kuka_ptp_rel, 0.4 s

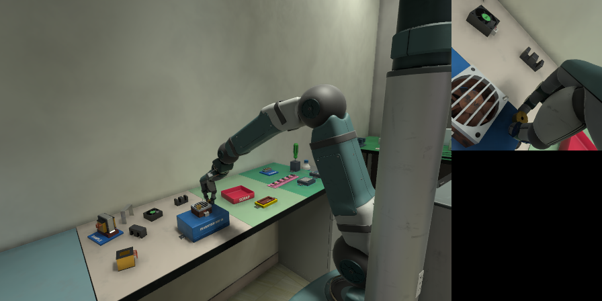R joints -9 12 109 22 -2, 593 99 81, 1 -2 -100, 98 18 1, 6, tips 15 32 124, 16 60 125, 7 45 63. Torso joints 482. Camera -162 460 469, 84 -50 -22, -52 -85 -5

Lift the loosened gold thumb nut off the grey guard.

PTP_REL {A1 -0.01, A2 0.51, A3 0.27, A4 -0.55, A5 0.00}
GRIP(0.0)
